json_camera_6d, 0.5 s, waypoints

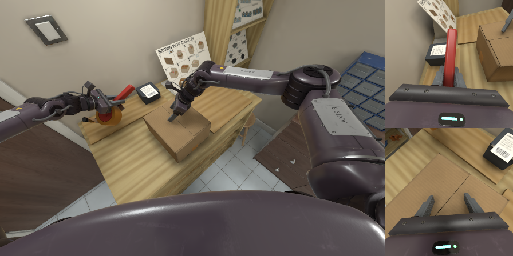R -107 -76 657, -57 43 70, 5 -83 55, 75. L -372 -148 664, 50 -27 82, 65 75 -15, 22. Base. Head -6 56. Camera 1453, 0 -56 -83
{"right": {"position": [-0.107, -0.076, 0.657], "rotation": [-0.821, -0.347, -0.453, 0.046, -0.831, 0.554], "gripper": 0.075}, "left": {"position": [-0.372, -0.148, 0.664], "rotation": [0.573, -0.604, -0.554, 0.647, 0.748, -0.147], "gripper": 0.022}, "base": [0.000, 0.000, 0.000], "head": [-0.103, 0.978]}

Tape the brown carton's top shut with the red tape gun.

{"right": {"position": [-0.105, -0.072, 0.663], "rotation": [-0.831, -0.333, -0.445, 0.036, -0.831, 0.555], "gripper": 0.075}, "left": {"position": [-0.302, -0.142, 0.564], "rotation": [0.322, -0.533, -0.783, 0.678, 0.707, -0.202], "gripper": 0.000}, "base": [0.000, 0.001, 0.000], "head": [-0.105, 0.977]}
